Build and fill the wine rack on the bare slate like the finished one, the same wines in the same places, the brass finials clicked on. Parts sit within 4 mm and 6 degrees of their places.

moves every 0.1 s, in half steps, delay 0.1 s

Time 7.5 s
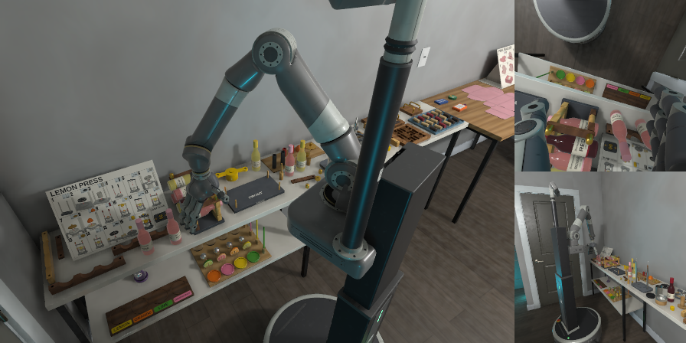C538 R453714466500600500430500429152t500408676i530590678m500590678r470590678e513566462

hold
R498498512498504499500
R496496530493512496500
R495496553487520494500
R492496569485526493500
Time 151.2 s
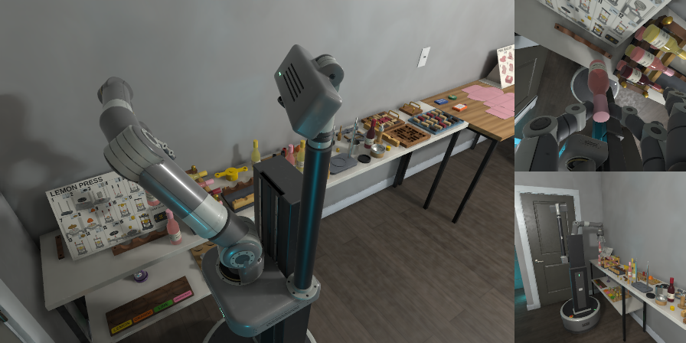C538 R403674486515599493558497581017t500479675i530601674m500519677r470594677e433601401

R574478570510512509500
R574480570510512509500e519492527
R575486573511514510500e516494528
R575492573511514510500e515494532
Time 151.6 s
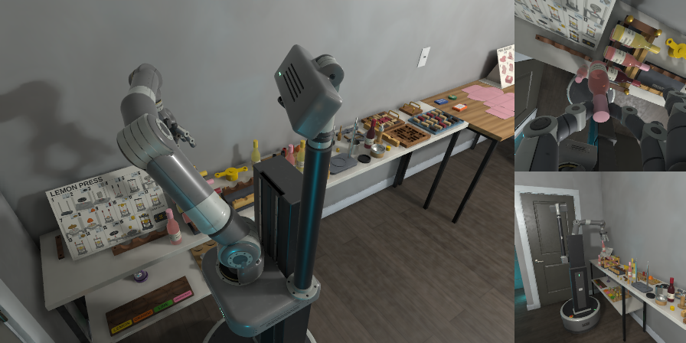C538 R422669504506600499567497574017t500479675i530601674m500519677r470594677e439598409

R576496571511512510500e514494536
R576502571511512510500
R574508570511512510500
R573514572511512510500
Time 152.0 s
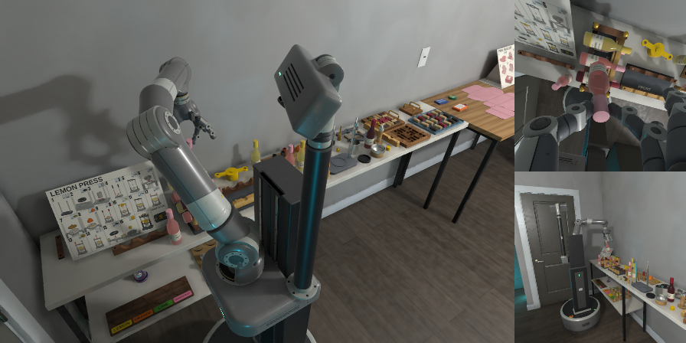C538 R436669518500600505573497568017t500479675i530601674m500519677r470594677e442597416

R573518572512514508500
R572520570512514508500
R572522570514512509500
R572526570514512509500
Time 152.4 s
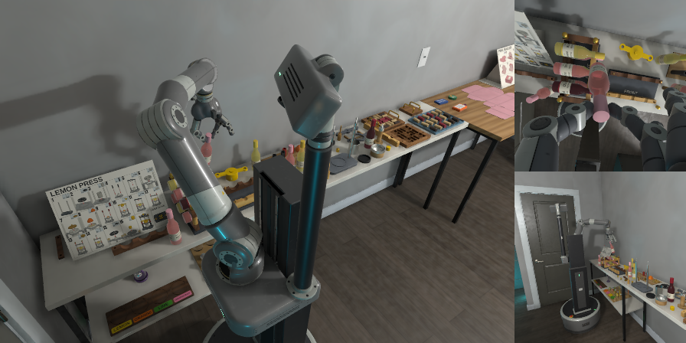C538 R453673534494599512580497560017t500479675i530601674m500519677r470594677e444598428

R571532567515512507500
R561548560513510506500
R547568549511510506500e494526551
R533586534509508505500e488530544
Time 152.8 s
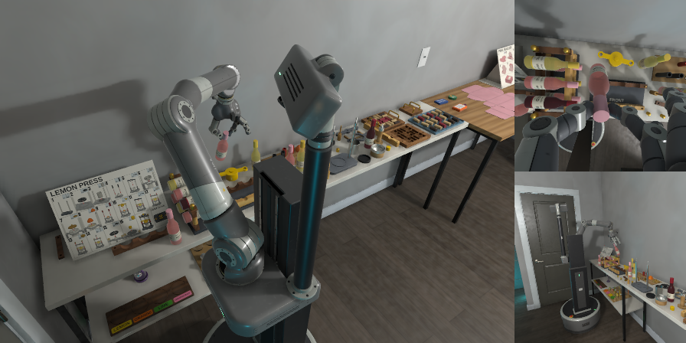C538 R468681549490597521585497553017t500479675i530601674m500519677r470594677e446602440

R517596518
R504596506
R500586500
R496570499
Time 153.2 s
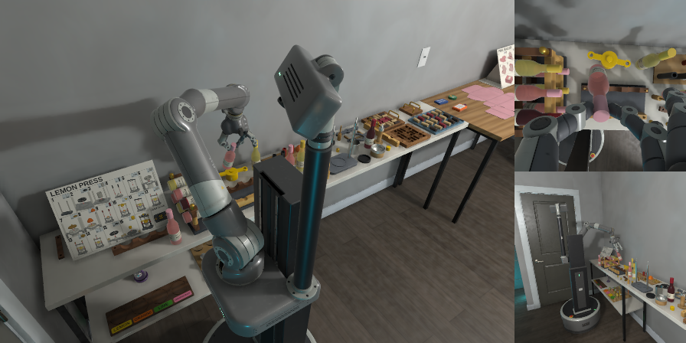C538 R473704554489596524587497550017t500479675i530601674m500519677r470594677e443610451

R497550497
R499528497
R499510497
hold
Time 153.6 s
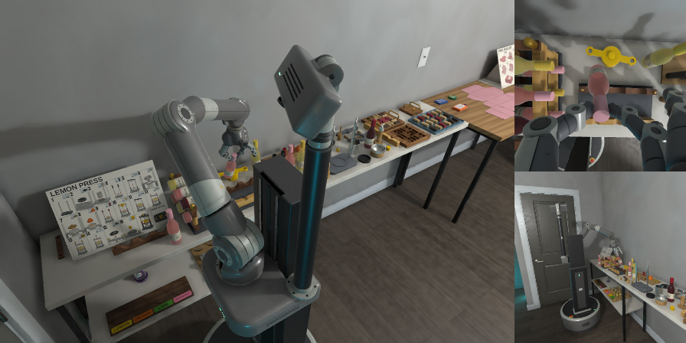C538 R473714554489596525587497550017t500479675i530601674m500519677r470594677e442612453

hold
R500496500502500501500
R499508502
R499528504502500501500
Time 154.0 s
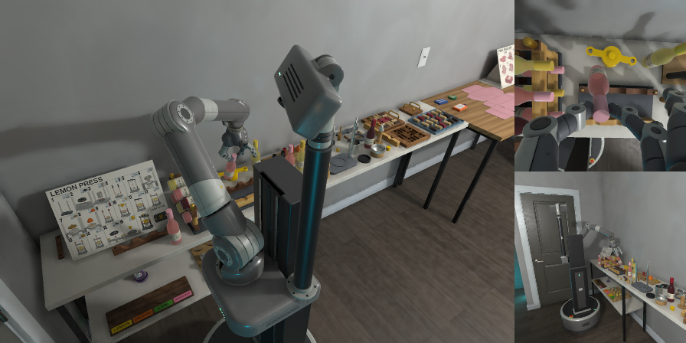C538 R473714554489596525587497550017t500479675i530601674m500519677r470594677e442612453

R503542503
R507544498
R514538482
R524526459
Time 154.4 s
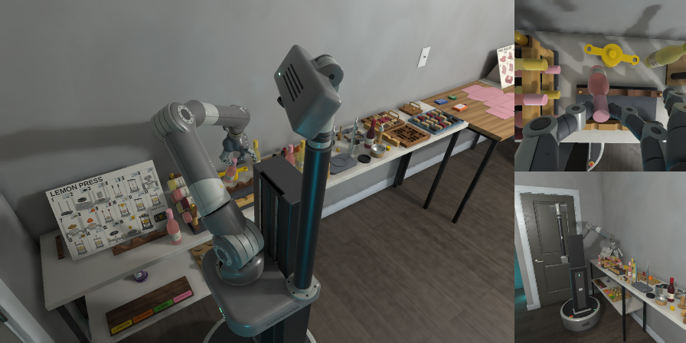C538 R474722555489596525587497550017t500479675i530601674m500519677r470594677e441615456

R530518447
R531522445
R528534446502500501500
R528546446
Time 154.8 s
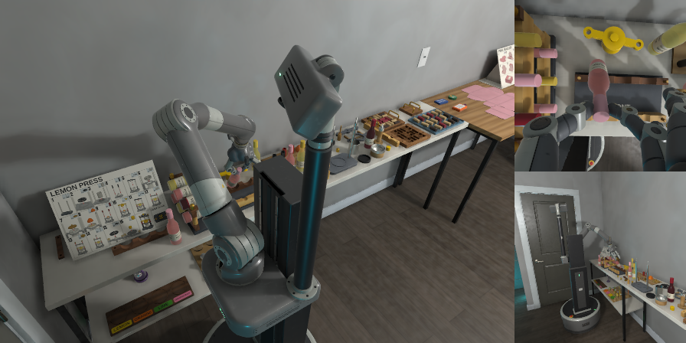C538 R479728545489596526587497550017t500479675i530601674m500519677r470594677e444611454

R526554447
R524562453e502512520
R521566461e501520528
R516566470e504522533
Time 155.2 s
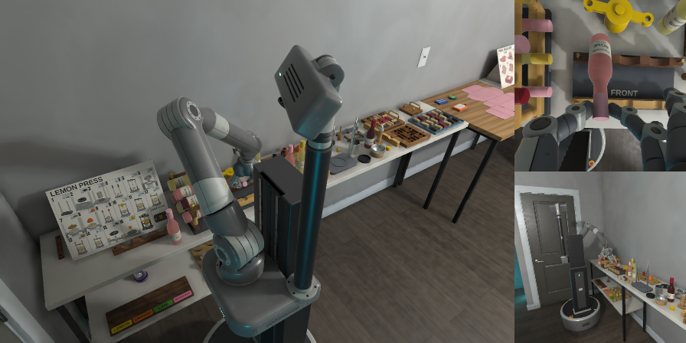C538 R485740534488595527587496550016t500480675i530601674m500519677r470594677e447610455

R513558479e505522531
R509546484e502520526
R506536489t500523490e500518519
R504526493e499514516
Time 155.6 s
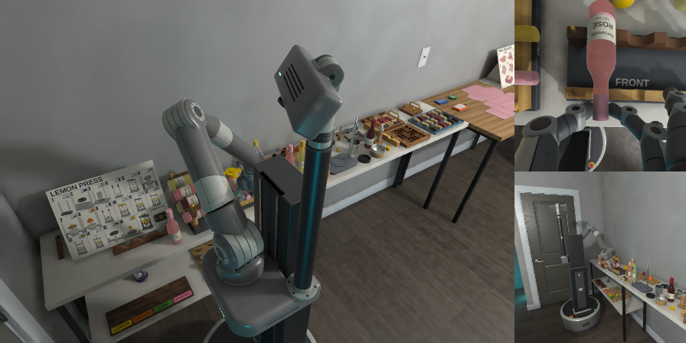C538 R488753528488596527587496550016t500480675i530601674m500519677r470594677e448615461

R501518496e499510510
Re499504504
R501500498498500499500
hold
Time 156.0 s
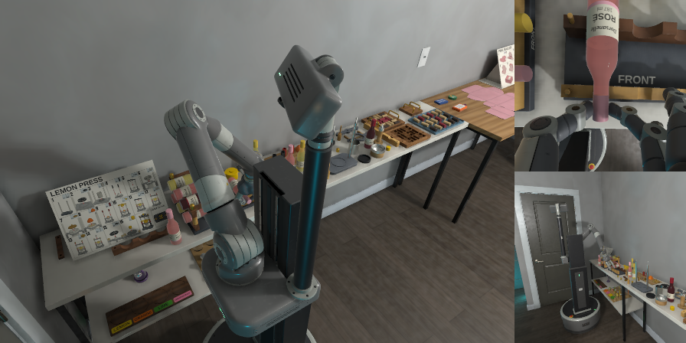C538 R488757528488596527587496550016t500480675i530601674m500519677r470594677e448617464

hold
R501502498
R501504496t500517493m500472487
Rt500506498m500490497
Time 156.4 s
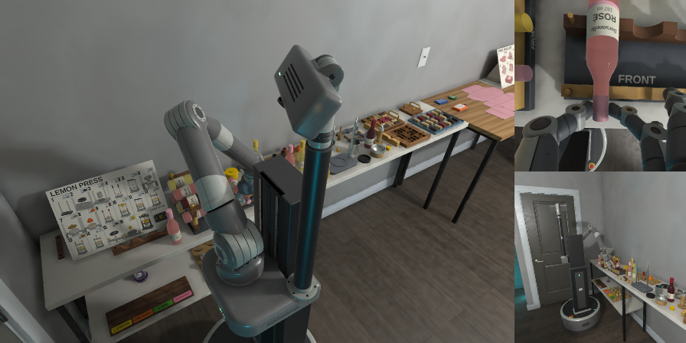C538 R488757527488596527587497550016t500479675i530601674m500519677r470594677e448617464

Rt500499500m500501500
Rt500498500m500502500
Rt500497500m500502500
Rt500496500m500503500
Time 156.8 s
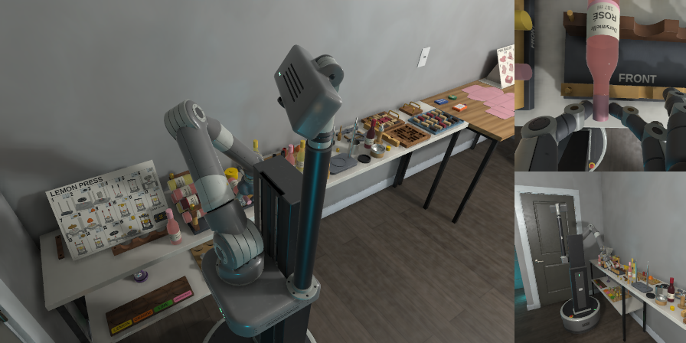C538 R488757527489596526587497550022t500477675i530601674m500522677r470594677e448617464

hold
hold
Rt500498500i500510494m500502500r500513493
Rt500498500i500514491m500502500r500519489
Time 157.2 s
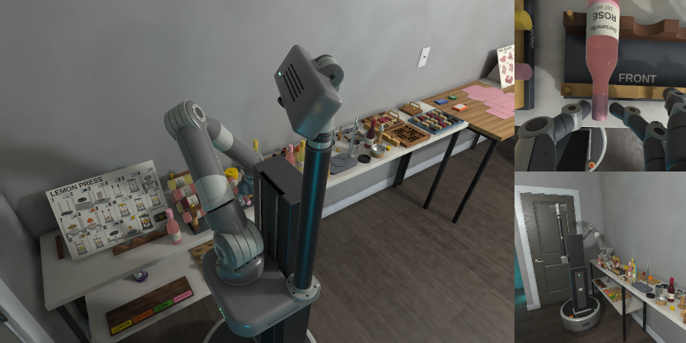C538 R489757527489596526587497550027t500474675i530601674m500524678r470595676e448617464

R500496500i500513491r500520488
R500478500t500498500i500511492r500517488
R501458498500502500500t500495500i500510491m500505500r500512491
R498436487496508499500i500508493
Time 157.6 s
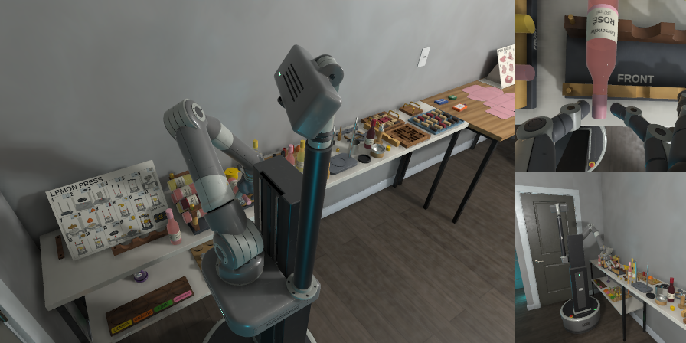C538 R489752527489596526587496549033t500471675i530620661m500527678r470620661e448614461

R495424475495516496500r500504497
R493418468493522496500i500503497r500502498
R493416464490524497500
R493418462490526497500
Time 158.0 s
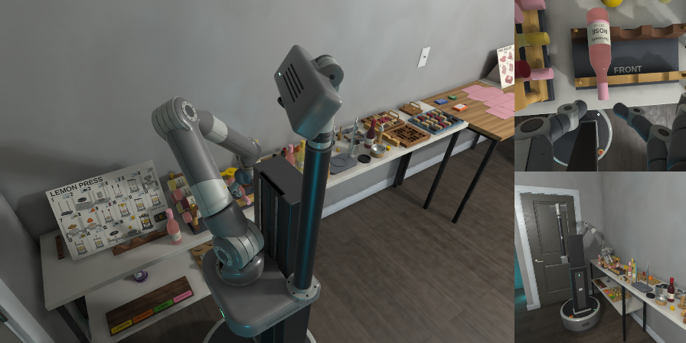C538 R487735520495597523593497536040t500468675i530619662m500531678r470624658e444605444

R493420462490524497500i500503497e463488425
R493428468490522497500i500506494e465496438
R495440475492518498500i500507494e471500453
R497458482494512498500e480502470
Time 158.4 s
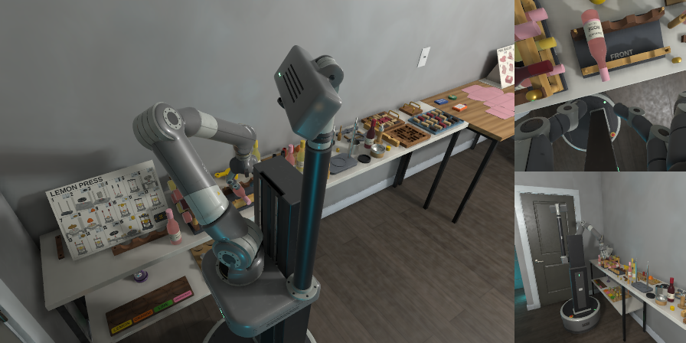C538 R486720514500598519598496521040t500467675i530618663m500531678r470624657e439603432

R498474487494508498500i500505496
R500488494i500503497
R500496500
Ri500501499
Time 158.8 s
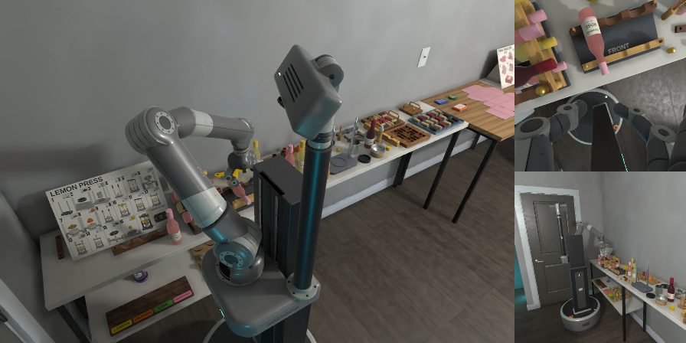C538 R486715511501599516599496516040t500467675i530624658m500531678r470624657e435603427

hold
hold
B497500500
B492500500
B487500500
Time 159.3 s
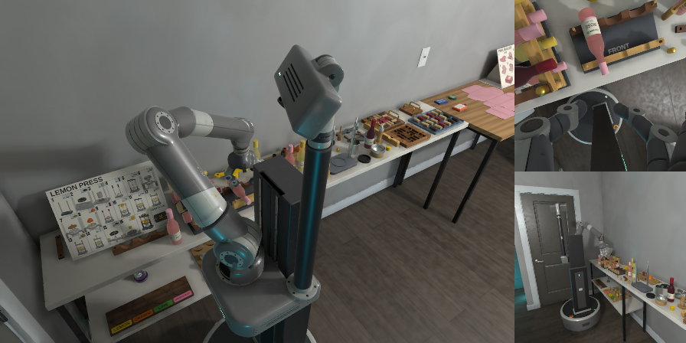C538 R486715512502599516599496516040t500467675i530625657m500531678r470624657e436603427

B482500500
B477500500
B471500500
B466500500
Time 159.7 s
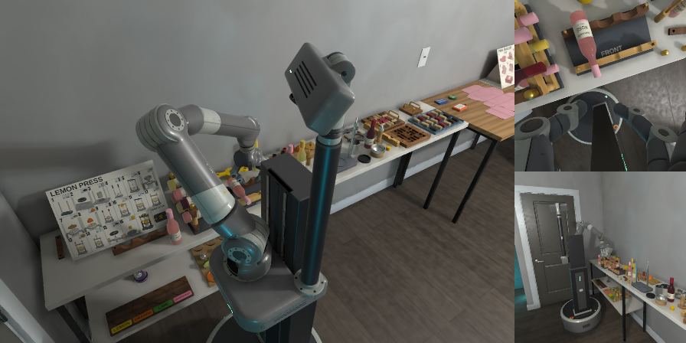C538 R494715516502599516599496516040t500467675i530625657m500531678r470624657e445603433

B461500500
B457500500
B453500500
B449500500
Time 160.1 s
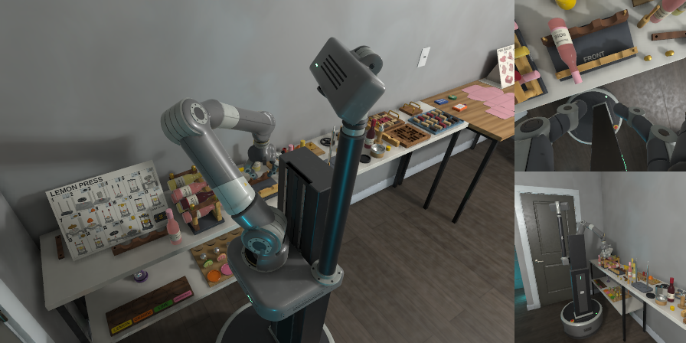C538 R508715524502599516599496516040t500467675i530625657m500531678r470624657e457603440

B445500500
B442500500
B439500500
B436500500
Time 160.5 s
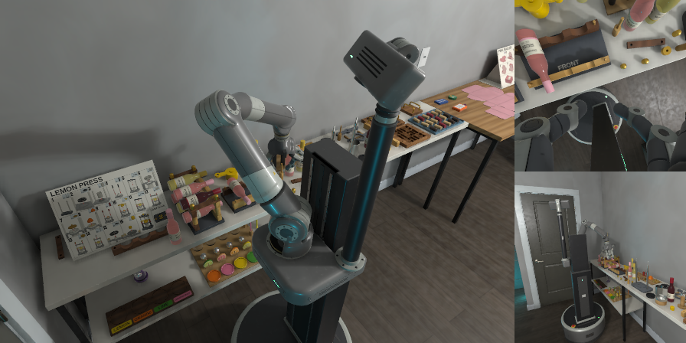C538 R528715536501599516599496516040t500467675i530625657m500531678r470624657e478603452

B433500500
B431500500
B430500500
B429500500
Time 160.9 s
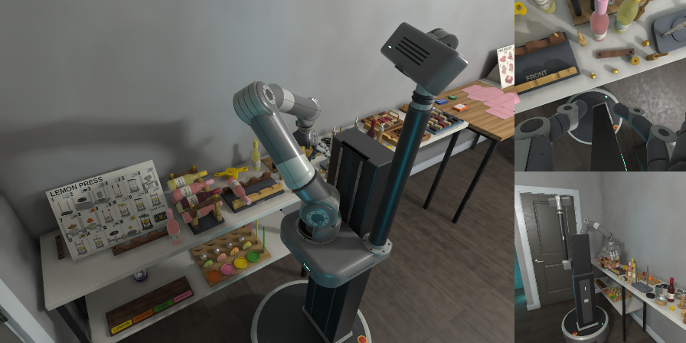C538 R554715551501599516599496516040t500467675i530625657m500531678r470624657e503603466

B428500500
B427500500
B427500500
B427500500
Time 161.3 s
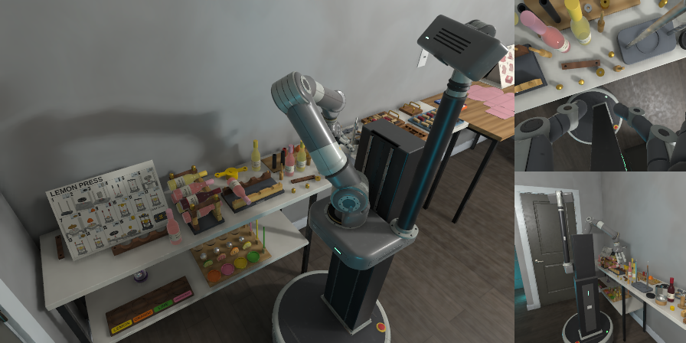C538 R582715567501599516599496516040t500467675i530625657m500531678r470624657e531603483

B428500501
B429500501
B431500500
B433500500
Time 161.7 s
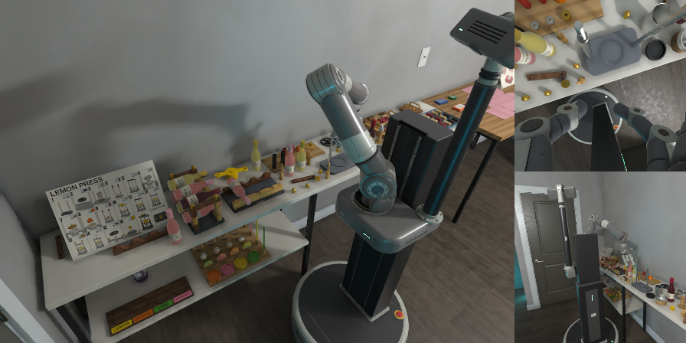C538 R609715583501599516599496516040t500467675i530625657m500531678r470624657e559603499

B435500500
B437500500
B440500500
B444500500
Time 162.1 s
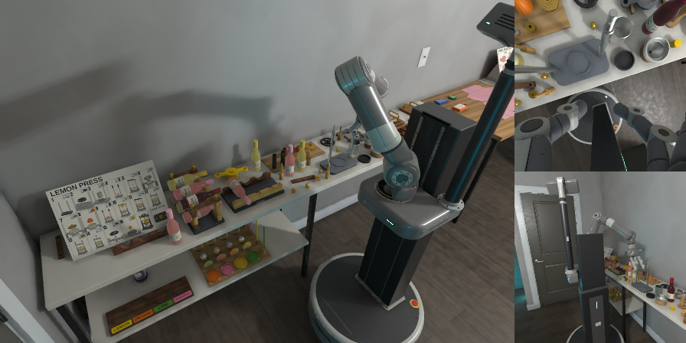C538 R638715599501599516599496516040t500467675i530625657m500531678r470624657e589603517

B447500500
B451500500
B455500500
B460500500
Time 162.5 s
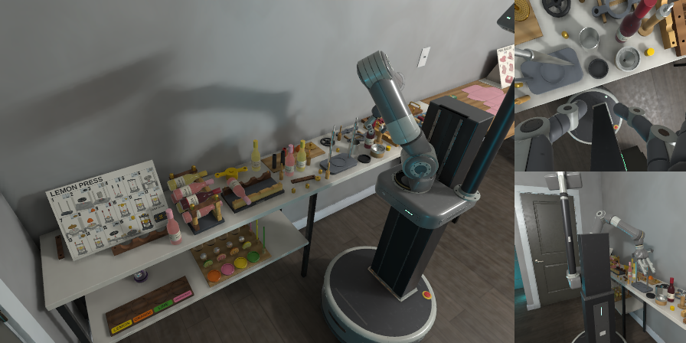C538 R657715611501599516599496516040t500467675i530625657m500531678r470624657e609603528

B465500500
B469500500
B474500500
B479500500
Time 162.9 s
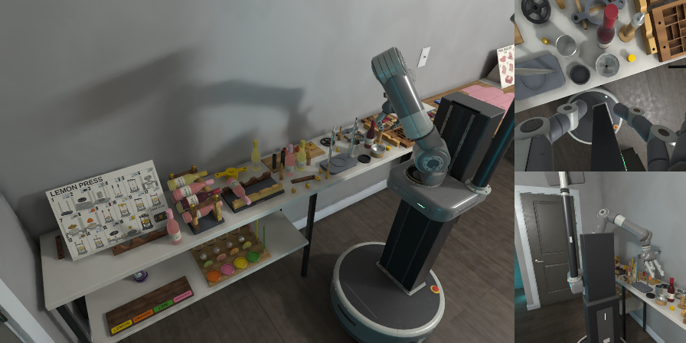C538 R669715618501599516599496516040t500467675i530625657m500531678r470624657e618603533

B485500500
B490500500
B495500500
hold
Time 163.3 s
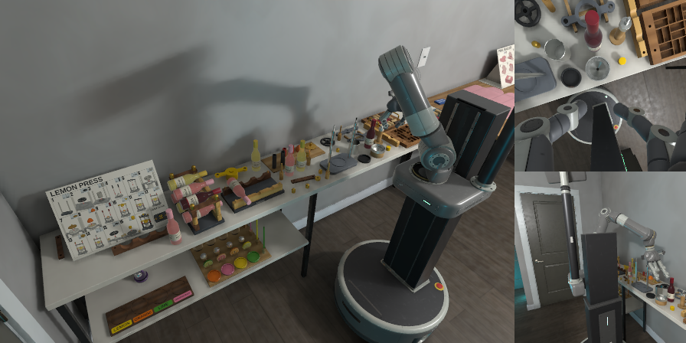C538 R676715622501599516599496516040t500467675i530625657m500531678r470624657e625603537

hold
hold
hold
R494476498500502500500
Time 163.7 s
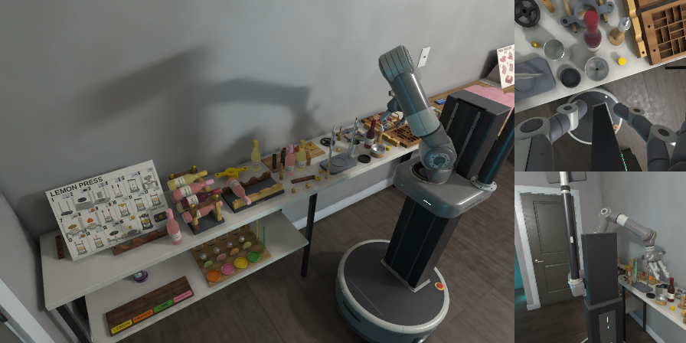C538 R676715621501599516599496516040t500467675i530625657m500531678r470624657e625603537

R482452496498504499500
R454444493496508499500
R427446491494514500500
R411450488494518500500
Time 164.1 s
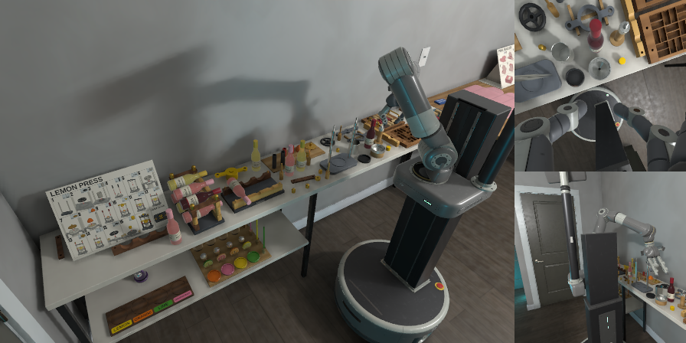C538 R671707621502599515599496513040t500467675i530625657m500531678r470624657e622604531

R408452487494520500500
R408452487492520499500
R408454487491520501500
R407456489491520501500
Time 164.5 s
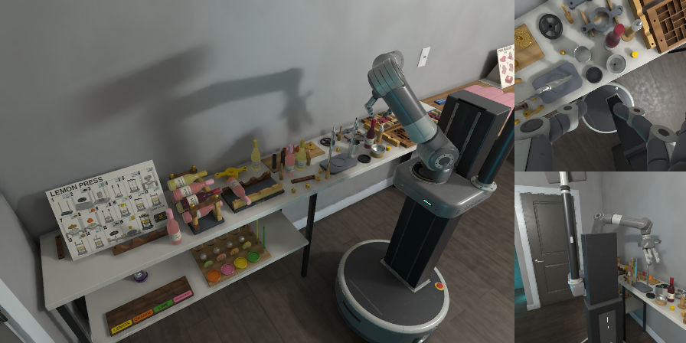C538 R651696618505599510600495499040t500467675i530625657m500531678r470624657e611610521

R406458486491520501500
R402466485491520503500
R399474486491520503500
R399482486492522504500
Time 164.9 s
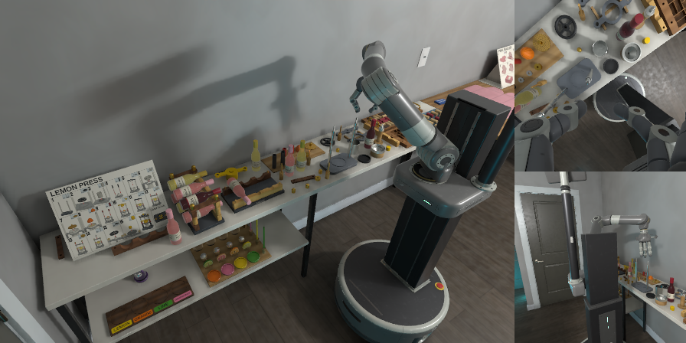C538 R630687614505600504598496483040t500467675i530625657m500531678r470624657e606615515

R397490486492522504500
R396502485492520504500
R397510486492520504500e471536505
R397520486492522506500e468542508
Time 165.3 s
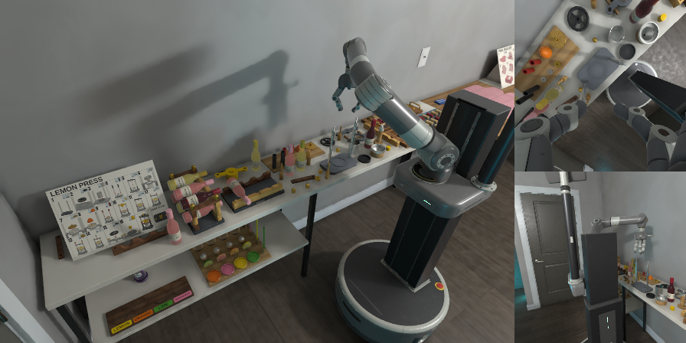C538 R605685611504600497594496466040t500467675i530625657m500531678r470624657e599623514

R399528486492522506500
R402532485492522506500
R406534486494520504500
R406538486494520506500
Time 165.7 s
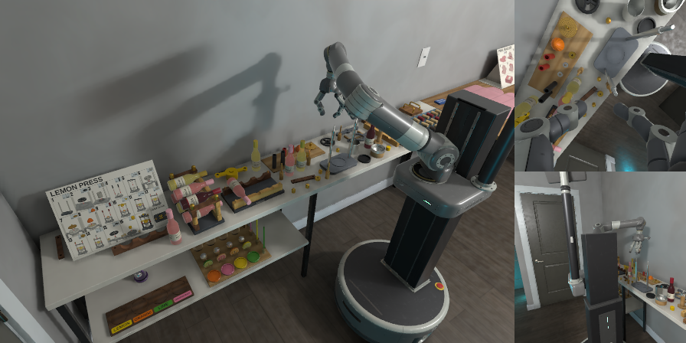C538 R585690608500600492588496452040t500467675i530625657m500531678r470624657e594630515

R408544487494520506500
R421560491494516504500
R435576492496514505500
R458580495498510506500
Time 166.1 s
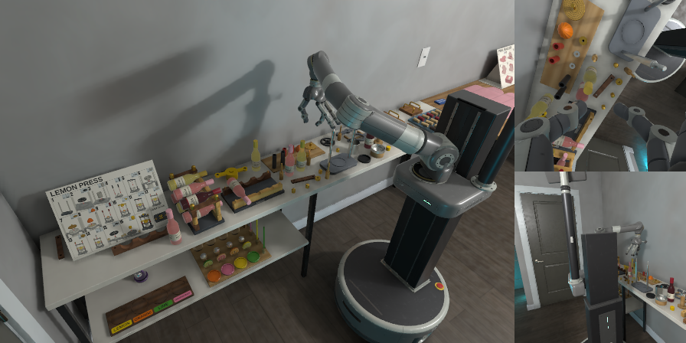C538 R564702605496599487579495439040t500467675i530625657m500531678r470624657e586645517

R478574497e478558495
R494558500499502502500e485548495
R500540500
R500520500
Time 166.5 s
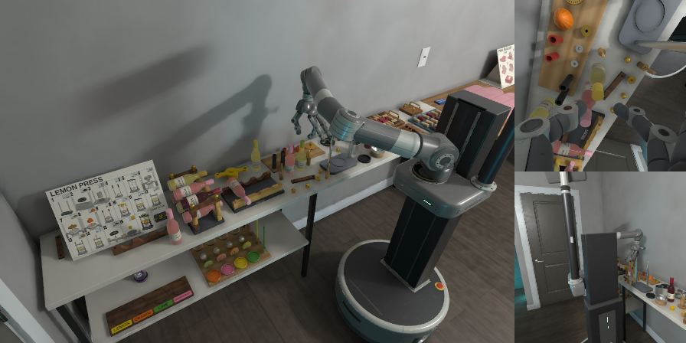C538 R559717604494599487577496437040t500467675i530625657m500531678r470624657e583655517

hold
hold
R500522500
R498546499502500501500
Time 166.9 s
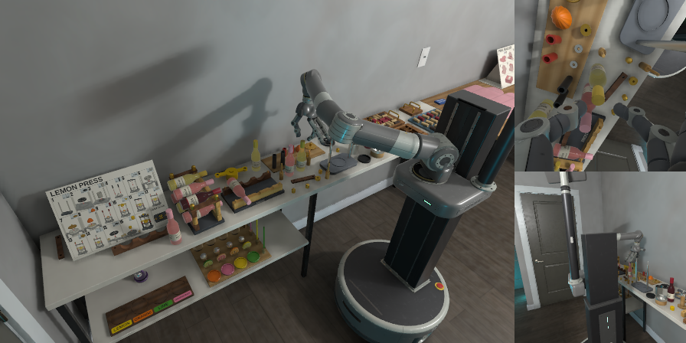C538 R559718604494599487577496437040t500467675i530625657m500531678r470624657e583656516

R498548499
R500534500
R500518500
hold
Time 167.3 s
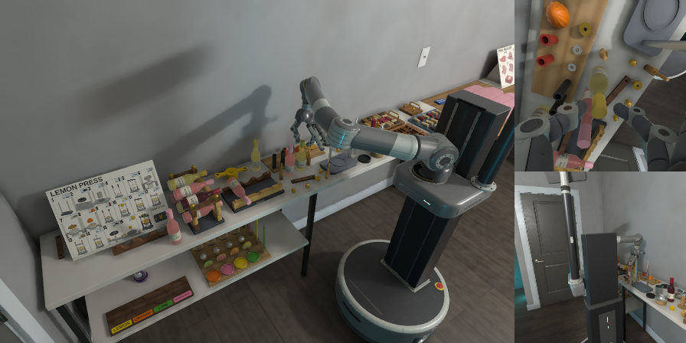C538 R559727604494599487577497437040t500467675i530625657m500531678r470624657e581662516

hold
Rt500503500m500497500
Rt500511500m500489500
Rm500489500
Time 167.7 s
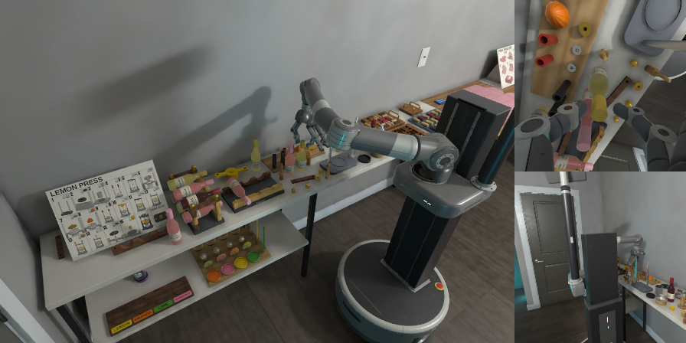C538 R559728604494599488577497437037t500469675i530625657m500529678r470624657e581662516

Rt500504500m500497500
Rt500507498i500497503m500489496r500497502
Rt500517493i500494505m500473488r500493506
Rt500528487i500493506m500458477r500492506
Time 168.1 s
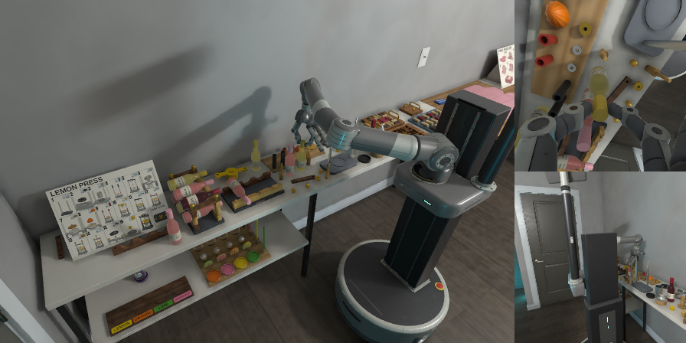C538 R559728604494599488577497437019t500477675i530623658m500519677r470622658e581662516

Rt500530485i500492506m500458475r500492506
R502494501t500531485i500492506m500457475r500492506
R502472501i500492506m500458475r500492505
R500446500i500492505r500492505
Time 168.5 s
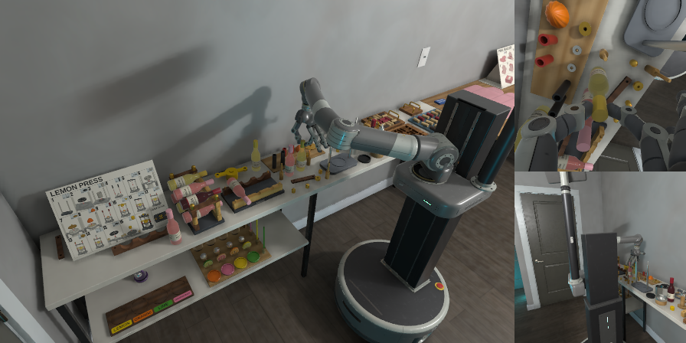C538 R559727604494599487577497437016t500478674i530614666m500518676r470613666e581662516

R500424500t500529486i500492505m500458476r500492505
R502412501i500492505r500492504
R502408501i500492505m500459476r500492504e518444508
R500408500i500494503r500493504e520446511
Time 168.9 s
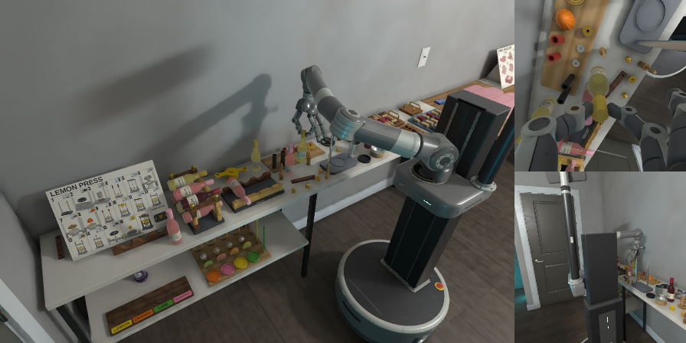C538 R559710604494599488577497437016t500478674i530604672m500518676r470602672e584652516

R500410500e522448511
R500410500t500528487i500498501m500459477r500495503
R503412499i500497501
R501410498
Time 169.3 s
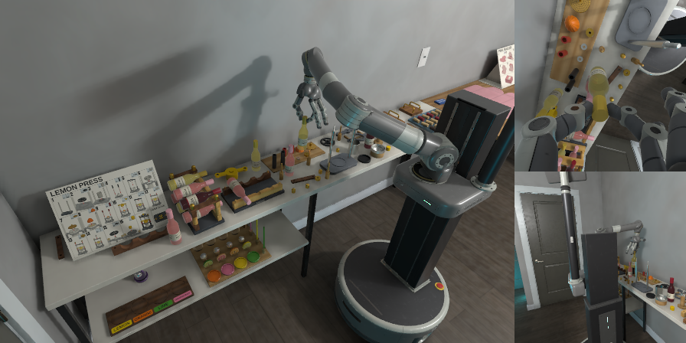C538 R559691604494599488577497436016t500478674i530599675m500518676r470596676e589640518

R499410497
R497412495500498500500i500498501m500460477
R490420478503490497500
R479434455506482496500
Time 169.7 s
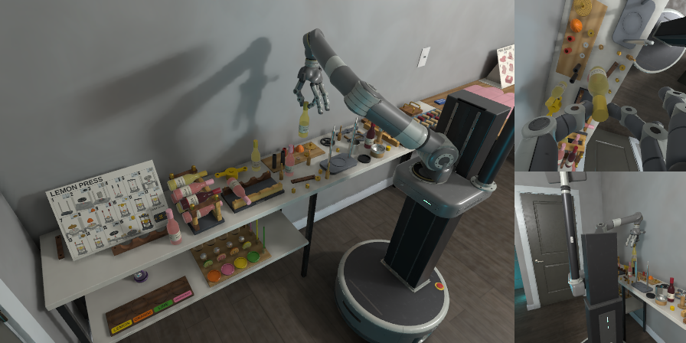C538 R558669602495599489579497439016t500478674i530595676m500518676r470595676e597626521

R466474430508474494500
R461514418513470494500
R459538413513468492500
R459544413513466492500e486536407
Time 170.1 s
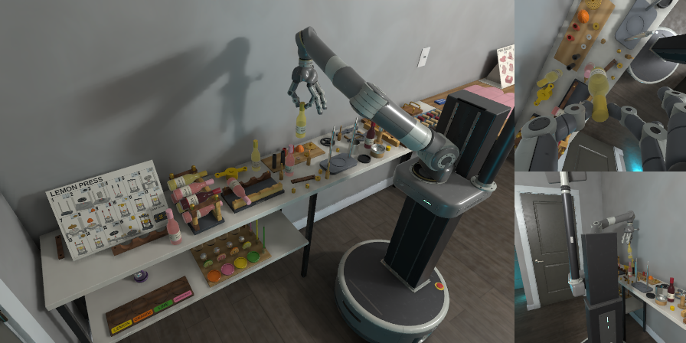C538 R550670585502600497590497457016t500478674i530594677m500518676r470595676e597627505

R456544421515466494500e489540412
R452544428516466495500
R448544435516466497500
R443546443515466499500
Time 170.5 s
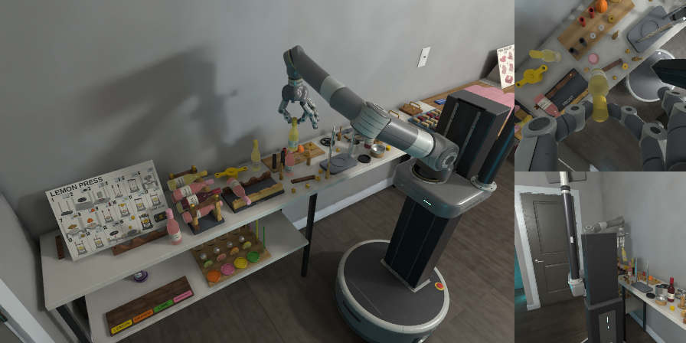C538 R541679571505600508598497479016t500478674i530594677m500518676r470595676e595634491

R436546456515466499500
R431544467515468499500
R423544477515468501500
R418544488516466503500
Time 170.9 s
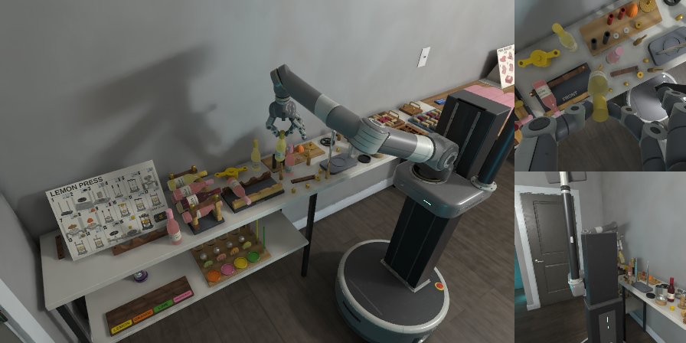C538 R524691562502598521600496508016t500478674i530594677m500518676r470595676e592645481

R415544497515466505500e479554501
R411544503515466505500e477552512
R408546506516466507500
R412544507516466509500
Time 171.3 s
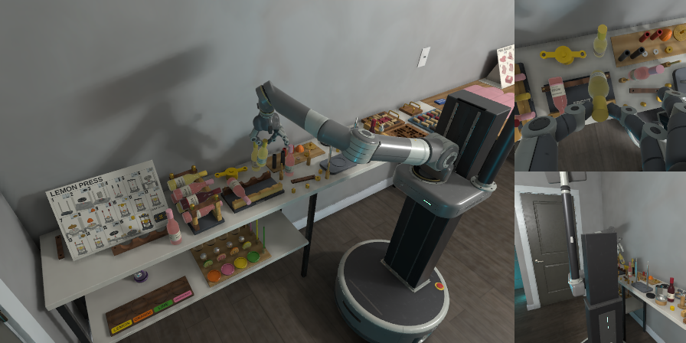C538 R506700562495595530595495530016t500478674i530594677m500518676r470594676e588654483

R422542506514470509500
R435540506510476508500
R460538506506486506500
R486530504
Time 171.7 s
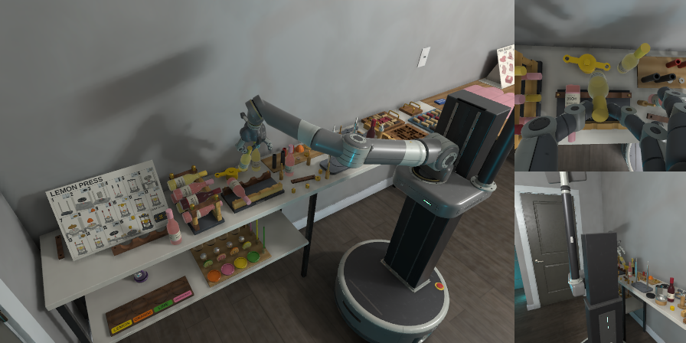C538 R490711563485592536587496548016t500478674i530594677m500518676r470594676e585662487

R501514503
R502500501501500503500
R501496503
hold
